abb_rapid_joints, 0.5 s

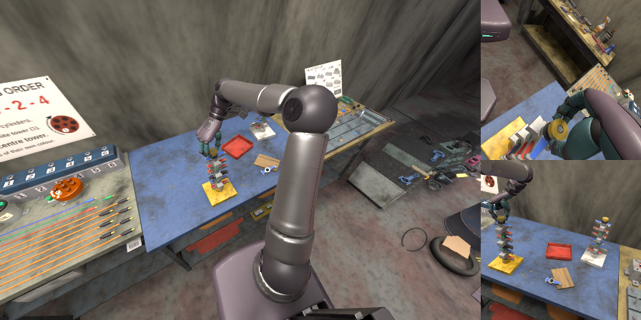R joints 27 36 39 78 12 87 -114, 504 72 1150, 1 0 -100, -51 86 -1, 25, tips 13 24 124, 24 65 125, 6 65 125, -10 42 56, -22 41 51. Torso joints 754. Base. Head -19 48. Camera 17 128 1638, 63 -22 -75, -33 -94 0
MoveAbsJ [27.2,35.8,39.2,77.8,12.2,87.2,-113.6], vmax, fine, tool0;
g_MoveTo 25.4;
Set_thumb [12.9,24.5,124.2];
Set_index [23.6,64.8,125.0];
Set_middle [6.3,65.0,125.2];
Set_ring [-10.1,42.4,56.1];
Set_little [-21.8,41.5,51.0];
Set_torso [754.4];
Set_base [0.0,0.0,0.0];
Set_head [-19.5,48.3];

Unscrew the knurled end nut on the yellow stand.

MoveAbsJ [16.9,45.5,44.6,64.8,-9.5,111.3,-143.7], vmax, fine, tool0;
g_MoveTo 12.5;
Set_thumb [13.3,23.6,124.2];
Set_index [23.7,66.1,125.1];
Set_middle [6.4,66.2,125.4];
Set_ring [-10.5,41.9,56.7];
Set_little [-21.3,40.9,51.7];
Set_base [0.1,0.0,0.0];
Set_head [-19.4,48.3];
